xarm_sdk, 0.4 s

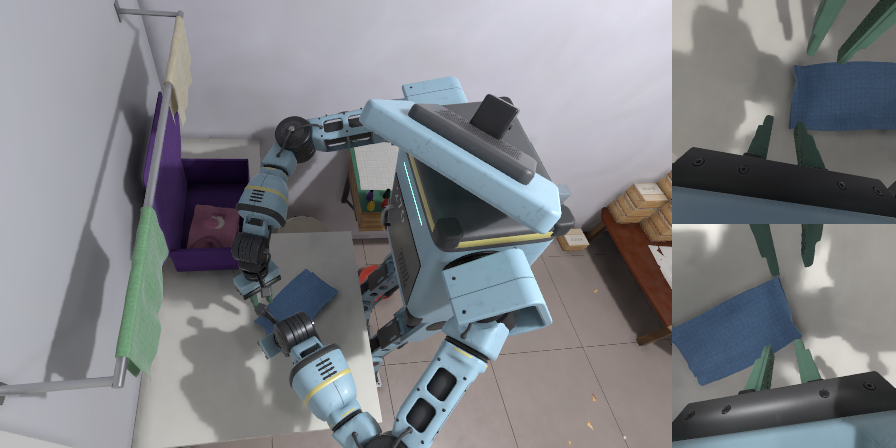R 428 56 85, -12 28 -95, 86 51 5, 30. L 399 167 86, 19 -22 -96, -85 -52 -5, 30. Base. Camera 419 498 1139, -18 -54 -82, -98 12 13
right.set_servo_cartesian([427.9, 56.2, 85.4, 177.2, -17.6, 121.6])
right.set_gripper_position(229)
left.set_servo_cartesian([398.7, 166.8, 86.4, -177.1, -16.7, -59.4])
left.set_gripper_position(233)
base.move(0.0, 0.0, 0.0)

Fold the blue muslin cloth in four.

right.set_servo_cartesian([399.6, 15.0, 94.8, 178.6, -15.8, 103.6])
left.set_servo_cartesian([409.7, 153.1, 96.3, -178.7, -13.8, -76.7])
base.move(0.1, -0.1, 0.0)
